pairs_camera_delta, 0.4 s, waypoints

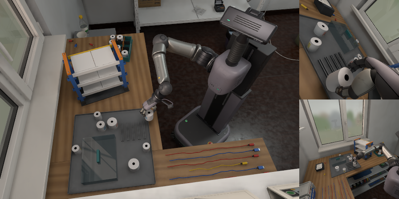R -4 78 1211, 0 55 84, -93 30 -20, 44, tips 13 10 104, 20 67 105, 5 67 105, -8 36 47. Base. Camera 1207, 0 -54 -84

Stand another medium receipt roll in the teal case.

position x=-15 y=-141 z=+92 rotation rx=+0.4 ry=+14.7 rz=+22.3 grip=-14 thumb thumb_x=+1 thumb_y=+18 thumb_z=-3 index index_x=-1 index_y=-9 index_z=-1 middle middle_x=+0 middle_y=-9 middle_z=-2 ring ring_x=+0 ring_y=+0 ring_z=+0 | base forward=+0 left=+0 turn_left=+0.0
